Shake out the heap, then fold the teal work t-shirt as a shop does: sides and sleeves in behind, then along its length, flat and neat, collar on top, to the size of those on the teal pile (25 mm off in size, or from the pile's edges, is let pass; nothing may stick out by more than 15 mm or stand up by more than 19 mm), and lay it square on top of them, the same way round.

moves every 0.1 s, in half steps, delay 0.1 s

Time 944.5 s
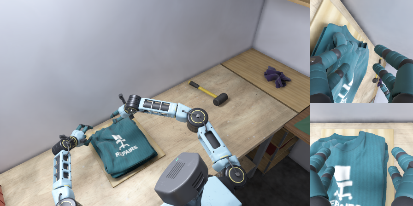C545 R444740472458581542579509561098t519443631i519557631m481557631r481443631e539701422 L397750451524553581514415551041t518528631i519471631m481471631r481529631e410724333

R501510513503500503500t500504500i500497500m500496500r500503500 L503502505497504521500t500502500m500499500
R502514519504500505500t500507501i500489502m500489502r500511502 L503502507495506528500t500501500i500499500r500501500
R504516522505502506500t500502499i500498499m500498499r500502499 L504502509495506533500t500502500i500498500m500498500r500502500
R505518524506502508500t500503500i500495500m500495500r500505500 L502504510494506536500t500501500
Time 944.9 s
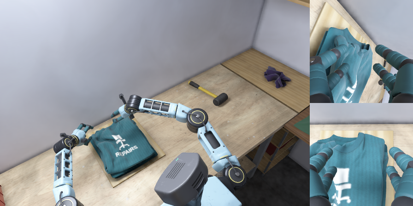C545 R443742474457579543579510561089t519447632i519552632m481552632r481448632e539702423 L397751452520557580524418552043t518530631i519471631m481471631r481529631e411722335

R505518524506502508500t500510501i500485500m500485500r500515500 L502504510493506538500t500502500i500498500m500498500r500502500
R503518525506500508500t500502500i500498500m500497500r500502500 L502504510493508538500m500498500
R502518523505500506500t500509500i500488500m500488500r500512500 L504504509493508538500t500502500i500498500m500498500r500502500
R503520525505500506500t500499499i500502499m500502499r500498499 L502504510493506538500m500498500
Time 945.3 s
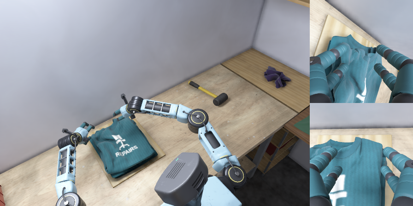C545 R444745478454576546579511561071t519454632i519542632m481542632r481458632e540704424 L396752454510563577543427553046t518531631i519469631m481469631r481531631e413720337

R503518525505502506500t500501499i500503499m500503499r500497499 L504504509493506538500t500502500i500498500m500498500r500502500
R503518525505502506500 L502504510493506538500
R502518523505502506500t500499499i500501499m500501499r500499499 L502504510493508538500t500502500i500498500m500498500r500502500
R502518523506500508500t500503500i500493500m500494500r500506500 L502506510493508536500
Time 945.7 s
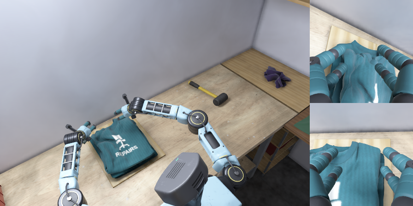C545 R444748483452573548579512560072t519455631i519544632m481543631r481456632e540707424 L396753456499566575560440554050t518533631i519467631m481467631r481533631e414717339

R503518525506500508500t500504500i500497500m500497500r500503500 L502504510493506536500t500502500i500498500m500498500r500502500
R503518525506500508500t500508500i500491500m500491500r500509500 L502504510493506538500t500501500r500502500
R502518523505502506500t500504500i500499500m500499500r500502500 L504506509493506538500t500502500i500498500m500498500r500502500
R502518523507502506500t500505500i500492499m500492499r500508499 L503506507495508537500t500501500r500502500
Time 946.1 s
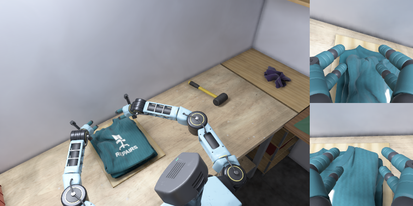C545 R443751488449570550578514561064t519459631i519539631m481539631r481460631e540710425 L396754458488568573573457553053t518535631i519466631m481466631r481534631e417715342

R502518523507502506500t500501500i500499500m500499500r500501500 L502504508495508537500t500501500i500498500m500498500r500502500
R501516522505500506500t500501500i500501500m500501500r500499500 L502504508495506533500t500501500
R502514519505500506500i500502500m500502500r500498500 L503504507494504529500
R501512513 L504504505495504522500
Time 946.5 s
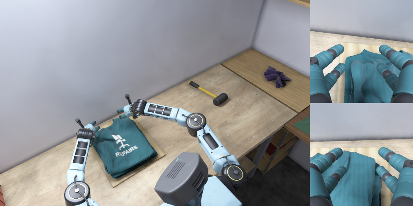C545 R443754492447566553578514561057t519462631i519536631m481536631r481464631e540713425 L396755460477566572583475550056t518536631i519464631m481464631r481536631e419714344

R503506507 L503502501499502516500
R503502501 L502500499500502509500
R501500497501500502500
hold
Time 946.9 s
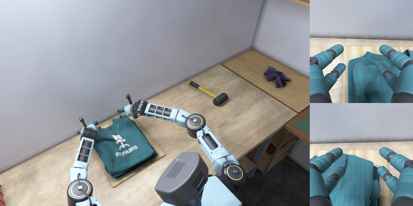C545 R443756494446565554578515561058t519463631i519537631m481537631r481463631e539714425 L396756461471564571586485549057t518537631i519464631m481464631r481536631e420713345

hold
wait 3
R502498495 L502498495
hold
hold
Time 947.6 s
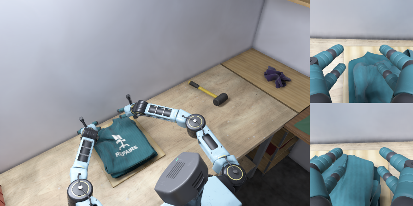C545 R443756494445564554578515561058t519463631i519537631m481537631r481463631e539714425 L396756461471564571586485549057t518537631i519464631m481464631r481536631e421713345

hold
Rt500501500i500499500r500501500 L501500497
R500500496502502499500m500499500 Lt500499500i500502500m500502500r500498500
R497504497504502498500t500506499i500491499m500491499r500509499 L502504499i500501500m500501500r500499500
R494506496505504496500t500505500i500495500m500495500r500505500 L502506499501498502500
